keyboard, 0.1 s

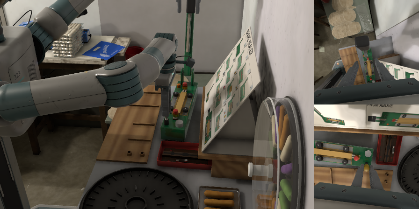R 11 749 1147, 0 100 0, -23 0 -97, 20. L 108 481 1459, 0 100 0, 97 0 -22, 60. Base. Camera 870, -2 53 85, 100 3 0

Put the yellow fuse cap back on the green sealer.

R> f4 x10
